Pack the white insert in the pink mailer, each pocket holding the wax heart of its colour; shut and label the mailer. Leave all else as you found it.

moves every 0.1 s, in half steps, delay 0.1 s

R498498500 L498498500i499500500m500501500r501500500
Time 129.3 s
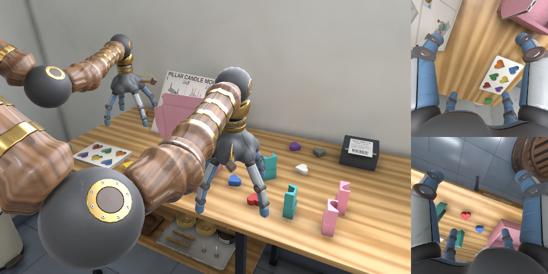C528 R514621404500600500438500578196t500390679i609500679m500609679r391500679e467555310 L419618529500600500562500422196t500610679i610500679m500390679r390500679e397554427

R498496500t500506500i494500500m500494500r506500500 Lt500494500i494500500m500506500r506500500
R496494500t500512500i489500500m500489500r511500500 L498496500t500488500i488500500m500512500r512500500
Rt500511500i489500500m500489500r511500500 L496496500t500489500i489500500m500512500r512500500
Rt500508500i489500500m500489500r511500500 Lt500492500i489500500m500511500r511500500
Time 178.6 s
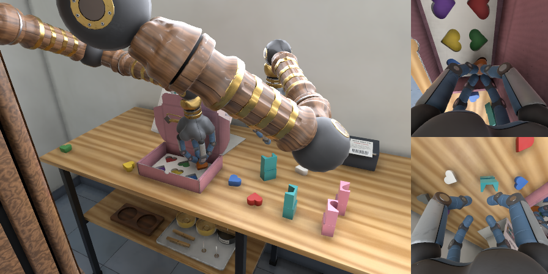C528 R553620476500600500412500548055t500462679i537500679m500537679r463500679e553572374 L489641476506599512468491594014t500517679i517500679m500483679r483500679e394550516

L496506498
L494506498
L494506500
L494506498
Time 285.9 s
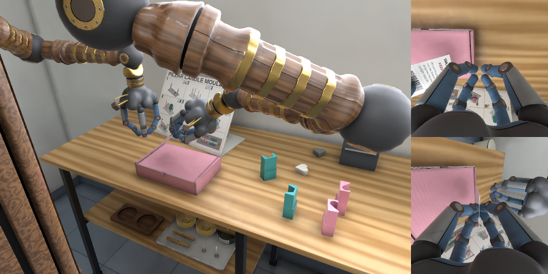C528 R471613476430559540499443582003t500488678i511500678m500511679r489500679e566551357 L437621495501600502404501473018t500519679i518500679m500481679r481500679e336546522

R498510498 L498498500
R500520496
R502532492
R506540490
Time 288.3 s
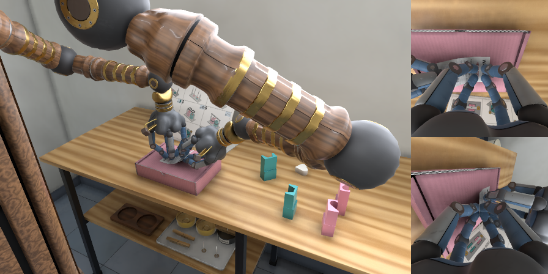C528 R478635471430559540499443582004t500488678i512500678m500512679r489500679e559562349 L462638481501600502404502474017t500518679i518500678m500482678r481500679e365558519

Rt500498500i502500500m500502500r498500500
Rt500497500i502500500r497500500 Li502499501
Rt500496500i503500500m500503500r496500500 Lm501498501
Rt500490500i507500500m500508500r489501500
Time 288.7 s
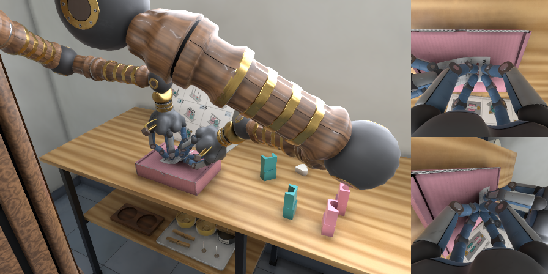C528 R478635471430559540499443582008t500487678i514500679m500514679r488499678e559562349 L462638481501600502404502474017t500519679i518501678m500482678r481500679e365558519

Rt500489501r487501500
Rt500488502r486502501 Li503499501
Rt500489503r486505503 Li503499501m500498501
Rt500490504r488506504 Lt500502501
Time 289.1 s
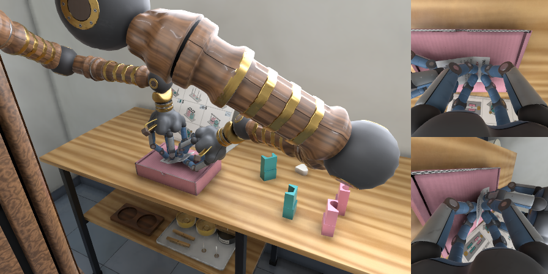C528 R478635471430559540499443582023t500479677i520500678m500521679r480498676e559562349 L462638481502600502404502474017t500518678i518500678m501482678r482500678e365558519

Rt500500501i497500498m500496498r500501500 Lm499497501r498500501
Rt500507498i493500497m500491496r508499498
Rt500510496i489500495m500488494r512498496
Rt500508497i493500497m500493497r508499497 Li503499502m499498502
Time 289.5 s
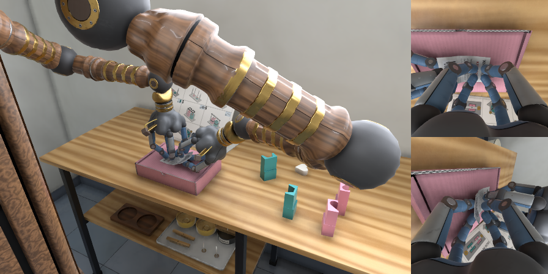C528 R478635471430559540499443582017t500477678i514500676m500514676r480502677e559562349 L462638481502600502404502474017t500518678i518500678m500481678r482500678e365558519

R500496500t500505498i498500499m500498499 Lt500502502m499498502
R502496498t500502499i504500501m500504501r501497499 Li503499502
R506494496t500499501i509501504m500509504r497497502 Lt500502501r498501501
R514492492t500498501i510501504m500510504r496497502 Lt500503501
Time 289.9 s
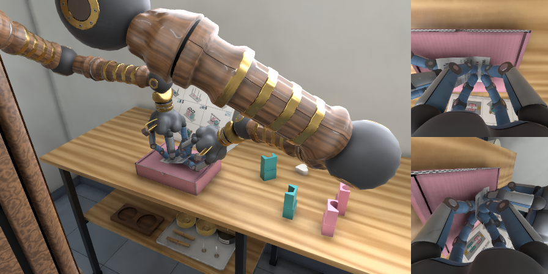C528 R478635471429559540499443582015t500479678i514500675m500514675r481503677e559562348 L462638481502600502404502474017t500518679i519500679m500481679r481500679e365558519

R524490488t500496501i509500503m500509503r494498502 Lr500501500
R532490482i505500501m500506501r494499501e504488482
R534490480e504488480 Li501502501r501500500
R532492482t500498500r495502501e500492480 Lt500499500
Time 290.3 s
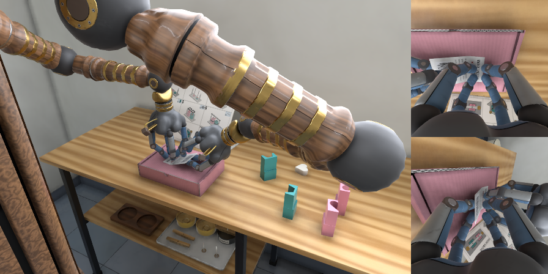C528 R483634468430559540499443582029t500476679i524500679m500524679r477498678e560560344 L462638481502600502404503474020t500520680i520497679m501481679r481501679e365558519

R526494484e500494484 Li501503501
R518496488 Li501503500m498499500
R510498492r496503501 L494508500t500499499i501503500
Rt500498500 Lr500499500
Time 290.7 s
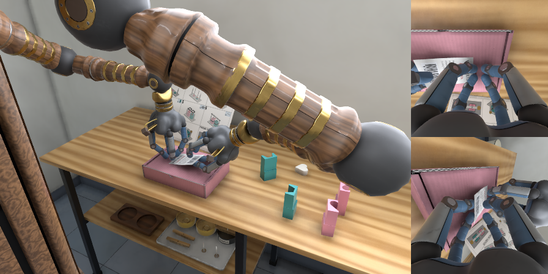C528 R488633466430559540499443582030t500475679i524500679m500525679r475499678e560559341 L462638481502600502404502474019t500519679i520500679m500480679r481501679e365558519

Rr497503501
R496498500r499502501
Ri499500500m500499500r501500500 Lm499500500
Rt500504498i494500497m500494497r507499497 Lr499499500
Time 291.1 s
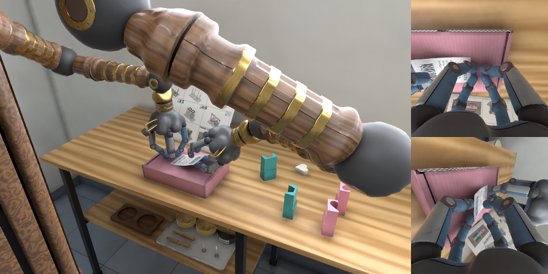C528 R489633466430559540499443582032t500473679i524500679m500525679r473501679e560559341 L462638481502600502404502474018t500518679i520501679m500481679r482501679e365558519

Ri495500498m500495498r506499498 Li500500501
Rt500503499r504499498
Lr499499500
hold
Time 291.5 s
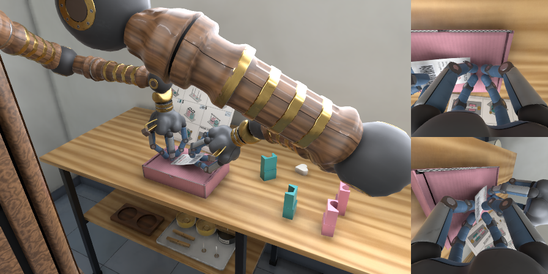C528 R488633466430559540499443582023t500477677i520500677m500520677r478500677e560559341 L462638480502600502404502474018t500518678i519501679m499481679r481500679e365558519

hold
Li501499500
R496498502 Lm500501500
R496498502498500496500
R496498500496500492500 Lm500501500r500500501
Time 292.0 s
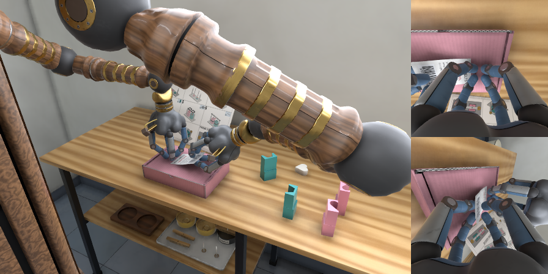C528 R488633466430560540498443582023t500477677i519500677m500520677r479500677e560558342 L462638481502600502404502474018t500518678i519500679m499481679r481500678e365558519

R498498500492500486500 L494508502t500501501
R498498500488500482500 Lr500501501
R498498500488500478500 L496508500
R498500500488500476500e534436560 L496508500m500500501
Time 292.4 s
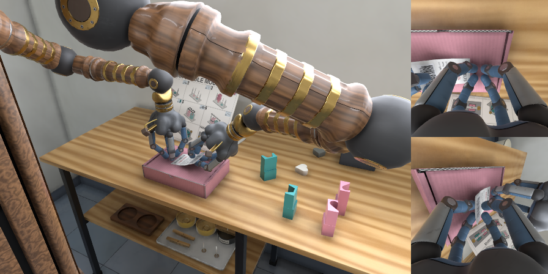C528 R489633466439571535492450586023t500477677i519500677m500520677r479500677e567548350 L462638481502600502404502474017t500518679i519500679m500482679r482499679e365558519

R502498498488500478500 Lt500502501
R506496496490500482500 Li499499501
R510498494492500486500
R512498492494500488500 Lm501499500
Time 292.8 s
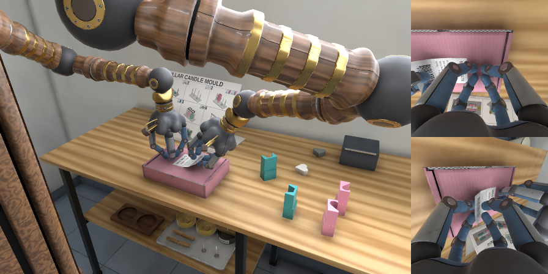C528 R491633465449581529485458590023t500477677i519500677m500520677r478500677e571538358 L462638481502600502404502474017t500518679i519500679m499482679r482500679e365558519

R508498492496500492500 Lm501498500r499501500
R504498494496500496500 Li500499500
Lm500499500
hold
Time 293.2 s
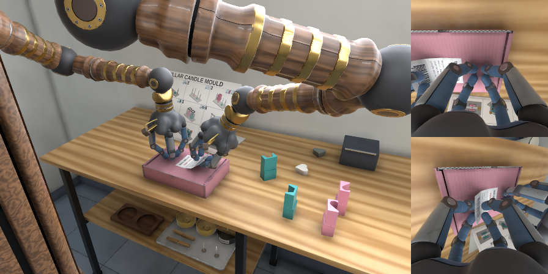C528 R492633464452584527484461591023t500477677i519500677m500520677r479500677e572536360 L462638481502600502404502474018t500518679i518500679m500481679r481500679e365558519

R498498500
Lt500502501
Li501500500
R498496500502500502500 L494504502
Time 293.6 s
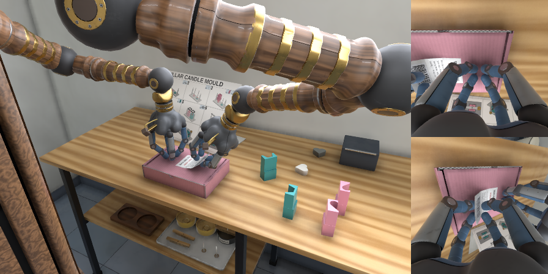C528 R492633464452584527484461591023t500477677i519500677m500520677r479500677e572536360 L462638481502600502404502474018t500518679i518500679m500481679r482500679e365558519

R496492502506500508500 L494498502t500503501r499501501
R494486502510500514500 L488486506m499500500
R488478504512498520500 L482474508
R482472508516498526500e480544460 L470466514t500499499r501499499
